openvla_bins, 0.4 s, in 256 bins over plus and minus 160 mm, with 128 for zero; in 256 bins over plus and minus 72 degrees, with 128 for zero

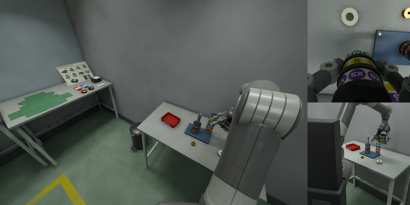R 501 168 720, -2 81 58, -84 -33 43, 46, tips 0 -37 175, 30 101 174, 0 33 178, -30 99 175. Base. Camera 1544, 0 -82 -58

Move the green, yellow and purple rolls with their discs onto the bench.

159 192 144 128 133 132 53 128 128 128 128 128 128 128 128 128 128 128 128 128 128 128
